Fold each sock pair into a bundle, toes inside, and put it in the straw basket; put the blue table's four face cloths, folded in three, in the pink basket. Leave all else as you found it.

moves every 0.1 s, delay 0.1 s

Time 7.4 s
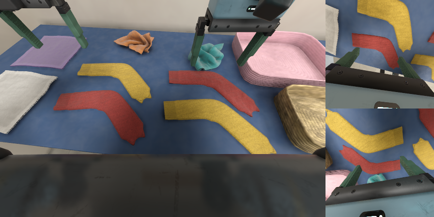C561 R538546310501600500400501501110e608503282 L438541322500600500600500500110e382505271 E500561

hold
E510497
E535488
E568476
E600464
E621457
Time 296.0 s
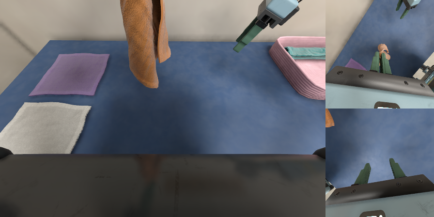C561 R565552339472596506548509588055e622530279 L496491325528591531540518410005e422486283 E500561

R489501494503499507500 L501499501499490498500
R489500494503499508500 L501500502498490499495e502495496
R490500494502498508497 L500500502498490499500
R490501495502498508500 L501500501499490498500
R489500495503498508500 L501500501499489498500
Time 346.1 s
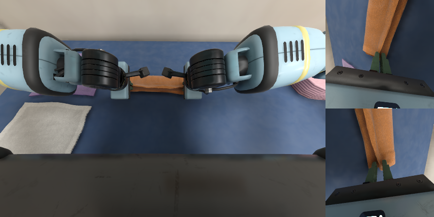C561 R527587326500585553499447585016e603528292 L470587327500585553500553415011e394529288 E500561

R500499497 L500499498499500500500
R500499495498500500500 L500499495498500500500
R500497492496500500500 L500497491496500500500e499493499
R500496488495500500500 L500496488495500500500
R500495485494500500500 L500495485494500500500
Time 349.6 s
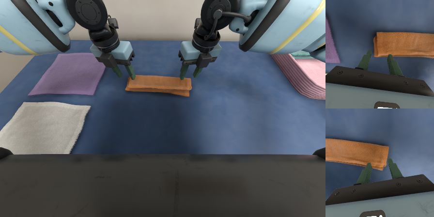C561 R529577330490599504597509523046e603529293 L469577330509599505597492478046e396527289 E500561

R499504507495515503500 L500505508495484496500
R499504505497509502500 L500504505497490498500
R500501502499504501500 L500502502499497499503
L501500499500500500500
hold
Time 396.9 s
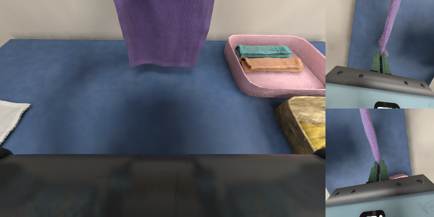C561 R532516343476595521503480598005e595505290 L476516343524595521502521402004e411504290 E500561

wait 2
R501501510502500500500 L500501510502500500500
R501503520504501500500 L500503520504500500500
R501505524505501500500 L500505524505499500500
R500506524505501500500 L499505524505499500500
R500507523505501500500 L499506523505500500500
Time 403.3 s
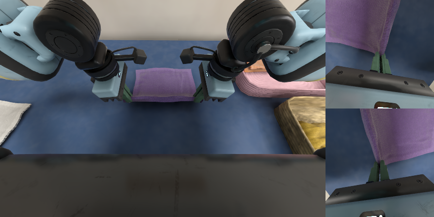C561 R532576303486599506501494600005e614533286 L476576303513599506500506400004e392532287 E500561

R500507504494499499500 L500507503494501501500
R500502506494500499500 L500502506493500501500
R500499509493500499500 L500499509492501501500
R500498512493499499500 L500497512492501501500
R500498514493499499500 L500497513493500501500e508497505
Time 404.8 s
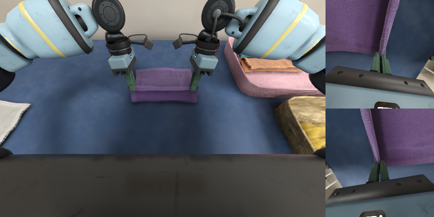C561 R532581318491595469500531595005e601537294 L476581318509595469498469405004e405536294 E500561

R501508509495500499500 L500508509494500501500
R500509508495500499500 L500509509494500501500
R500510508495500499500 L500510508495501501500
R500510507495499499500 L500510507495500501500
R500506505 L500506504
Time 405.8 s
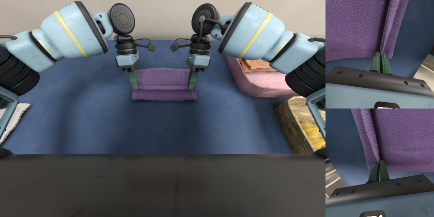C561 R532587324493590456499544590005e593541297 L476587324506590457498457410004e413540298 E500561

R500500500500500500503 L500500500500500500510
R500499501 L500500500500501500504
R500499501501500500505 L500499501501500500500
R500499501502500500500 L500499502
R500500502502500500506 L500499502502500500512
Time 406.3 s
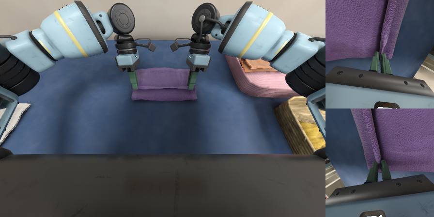C561 R532587324493590457499543590012e593541297 L476587324506590457498457410007e413540297 E500561

R500500503 L500500503
R500500504502500500500 L500500504503500500505
R500501505506500499500 L500501505506500501500
R500501506509500499500 L500502506509500501500
R500502507511500498500 L500502507511500501500e495492499
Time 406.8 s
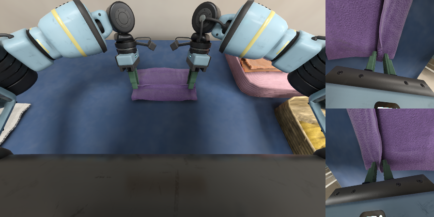C561 R532587326494593464499536593018e594540297 L476587327506593464498464407020e413539297 E500561

R500503509512500498503 L500502509512500502500
R500502510513500498500 L500502511512500502500
R500501511511500498500 L500502511511500502500
R500500512509500498500 L500500512509500502500
R500499513507500498500 L500499513507500502500
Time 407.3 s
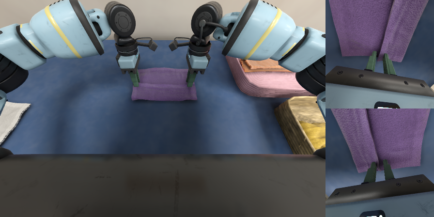C561 R532588332497599484500516599021e596538296 L476588332503599484499484401020e410536297 E500561

R500499514507500498500 L500499514507500502500
R500499512505500498500 L500499512506500502500
R500499507503500499500 L500499506
hold
R500500500 L500500500
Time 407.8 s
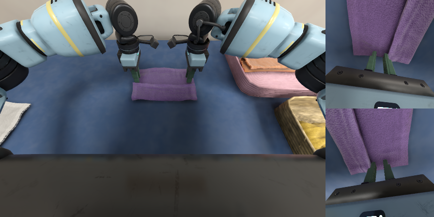C561 R532588337500600493501507600021e595536296 L476588337500600493499493400020e412535297 E500561

hold
R500498503500500500504 L500498503500500500505
R500492510501500500500 L500492510501500500500
R499487517502500500505 L500487517502500500507
R499488520502500500500 L500488519502500500500
R500492520502500500505 L499492520502500500505
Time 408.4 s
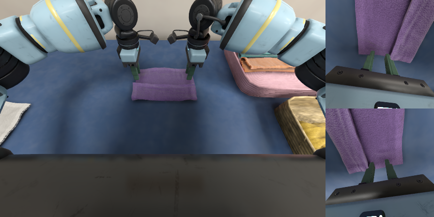C561 R532585341500600495501505600030e593535297 L476585341500600494499494400030e414533298 E500561

R500496521 L499496520
R500499521501500500505 L499499520501500500505
R499501522 L499501521e512497502
R499502519 L498502518
R499502510 L499501510
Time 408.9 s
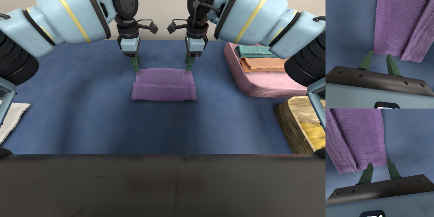C561 R532583352500600496501504600040e585533299 L476583352500600496499496400040e420532300 E500561

R500501503
hold
hold
R501506500 L501506500
R502511500 L503512501
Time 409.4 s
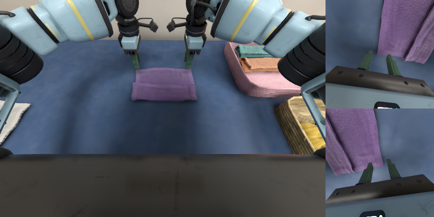C561 R532583355500600496501504600040e583533300 L475583354500600496499496400040e422532300 E500561

R502513501 L504514501
R501512501 L503512500
R500511500 L501510500
R500509499 L500509500
R500508500 L500508500
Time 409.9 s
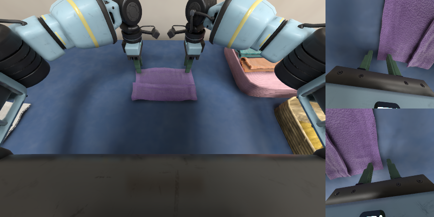C561 R532589355500600496501504600040e584536300 L477589355500600497499497400040e423535300 E500561

R500507500 L500507500
R500504500 L500504500
hold
hold
hold
R500502500500500500494 L500502500500500500494
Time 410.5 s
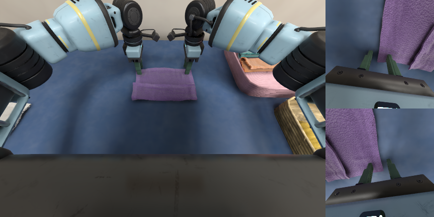C561 R533591355500600496501504600040e584537300 L477591355500600497499497400040e423536301 E500561

R500502499 L500502499
R500502498500500500489 L500502498500500500493
R500502497 L500502497
R500502497500500500490 L500502497500500500494
R500502497500500500490 L499502497
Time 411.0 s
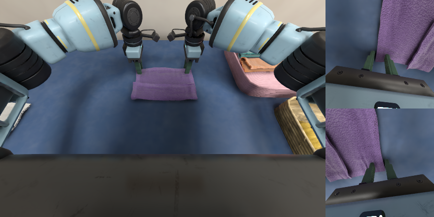C561 R533591354500600496501504600022e584537300 L477591354500600496499496400023e423536300 E500561

R500503497500500500497 L499503497500500500492
R500503497 L500503497
R500502497500500500493 L500503497500500500495
R501502497 L500503496
R501503497500500500497 L500503496500500500497
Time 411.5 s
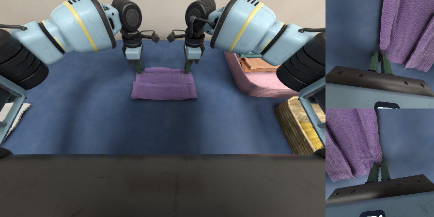C561 R532591353500600497501503600009e586538299 L477591352500600497499497400010e421536300 E500561

R500503497 L500503496
R500503497 L499503497
R500503496 L499503497
R500503496 L499503496
R500503497499500500490
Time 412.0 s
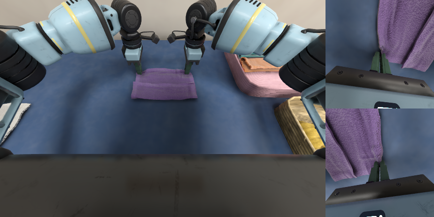C561 R532591351500600497501503600005e587538299 L477591351500600497499497400005e419536300 E500561

hold
hold
R500497498501500500500 L500497498501500501500
R500491496503500500500e508491498 L500491497503500501500e494491498
R501488494504500500500 L500488496504500500495
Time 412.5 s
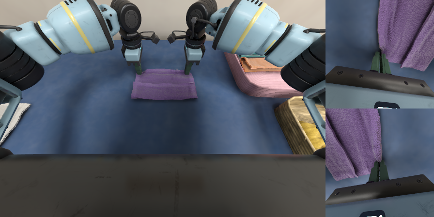C561 R532590350500600498501502600004e588537298 L477590350500600498499498400004e419536299 E500561

R501487494504500500500 L500487495504500500500
R500488494504500500500 L500488494504500500500
R500489494504500500500 L500489494504500500500
R499490493504499500500 L500490494504500500500
R500490492504499500500 L500490493504500500500
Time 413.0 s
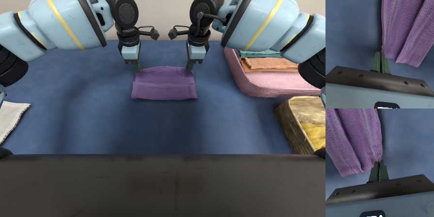C561 R533584347500600506501494600004e593533297 L476584347500600506499506400003e414532298 E500561

R500491491504500500500 L500490492504500500500
R500491490505500500500 L500491491505500500500
R500491490505500500500 L500492490505500500500
R500491490505500500500 L500492489505500500500
R500493489504500500500 L500493489504500500500
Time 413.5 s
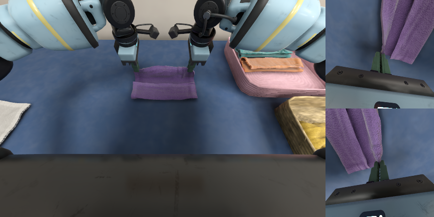C561 R532579342500599514501486599004e598530295 L477579342500599514499514401003e410529296 E500561

R500495488504500500500 L500495488504500500500
R500497488505500500500 L499497488505500500500
R500499489505500500500 L500498489505500500500e490495495
R500500489505500500500 L500500488505500500500
R500501488505500500500 L500502488505500500500
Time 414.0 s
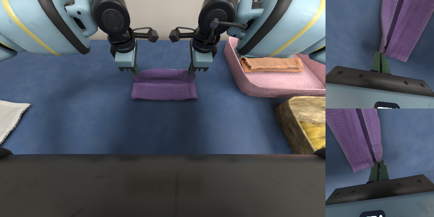C561 R532577336500597523501477597004e603529293 L476577336500597523499523403003e405527294 E500561

R500502488505500500500 L500503488504500500500
R500503487504500500500 L500503488504500500500
R500503488504500500500 L500503488505500500500
R500503488505500500500 L500503488505500500500
R500504488505500500500 L500504488505500500500
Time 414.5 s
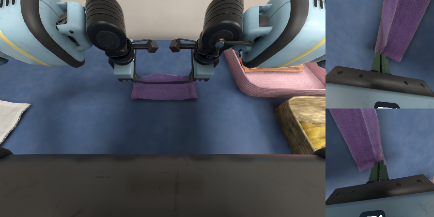C561 R532578329500595531501469595004e606530291 L476578329500595531499531405003e401528292 E500561

R500505488505500500500 L500504488505500500500
R500505489504500500500 L500505489504500500500
R500505490504500500500 L500505490503500500500
R500506490503500500500 L500506490503500500500
R500507490503500500500 L500507490504500500500
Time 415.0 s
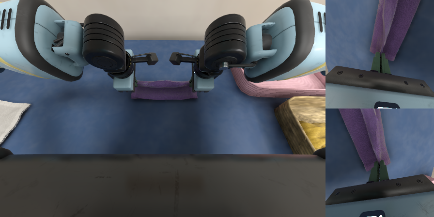C561 R532581323500592539501461592004e608531290 L476581323500592538499538408003e399529291 E500561

R500508490504500500500e501501499 L500508490504500500500e497500499
R500509490504500500500 L500509490504500500500
R500509491504500500500 L500509491504500500500
R500510492503500499500 L499510492503500500500
R500506495 L499506495
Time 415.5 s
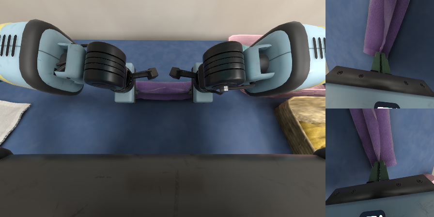C561 R532585318500590544501456590004e609533289 L476585318501589545499545411003e399530291 E500561

R499502498501500500500
R500500499
hold
hold
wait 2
R500499500497500500510 L500499500498500500510
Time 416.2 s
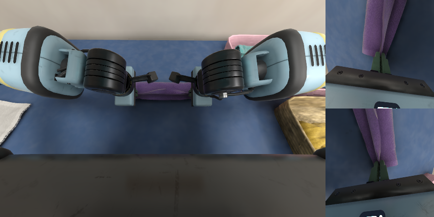C561 R532586317500589545501455589004e609534290 L476586317501589545499545411003e398531291 E500561

R500499500494500500508 L500499499495500500500
R500499499493500500500 L500499499493500500500
R499499499493500500505 L501499499493500500505
R499499498493500500500 L501499499493500500500
R500499498493500500505 L500500498493500500500
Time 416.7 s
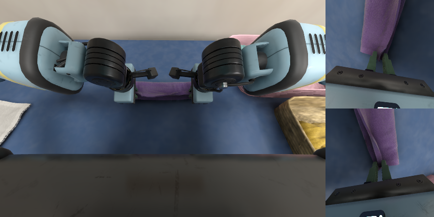C561 R532586316500593536501464593015e609533290 L476586317501593537499537407018e399531291 E500561

R501500498492500500500 L500500497492500500500
R500501497490500500500 L500501496490500500500
R500502494489500500500 L500501494489500500500
R500502492488500500500 L500501492488500500503
R500501490488500500500 L500501491488500500500
